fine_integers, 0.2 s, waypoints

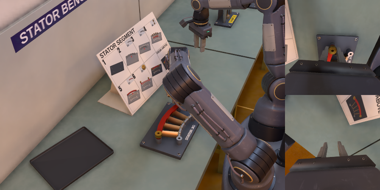R 442 -359 150, 0 0 -100, 83 -56 0, 34. L 420 -57 70, 0 0 -100, -100 5 0, 26. Base. Camera -8 985 1039, 38 -67 -64, -89 -45 -6
44220,-35925,15028,-27783,-14659,9,3412,42033,-5662,7039,-21671,22736,-39,2596,0,0,0

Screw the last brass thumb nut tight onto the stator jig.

44215,-35944,15006,-27788,-14660,23,3412,42046,-5638,6972,-15617,27185,61,10,-10,25,4
